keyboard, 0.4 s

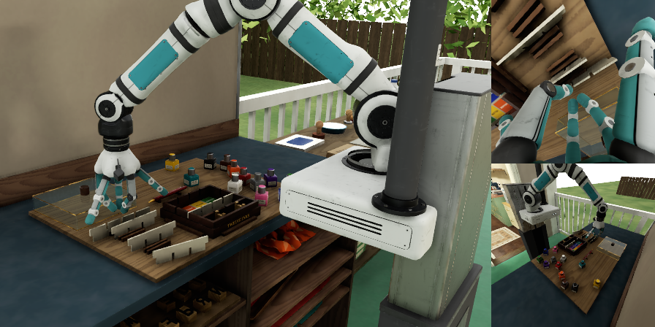R -291 484 1077, 0 100 0, -79 0 61, 13, tips 0 -15 146, 111 -36 131, 9 12 147, -9 12 147, -112 -37 129. Base. Camera 560, 1 32 95, 100 -4 0

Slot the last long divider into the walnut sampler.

> f21 x1
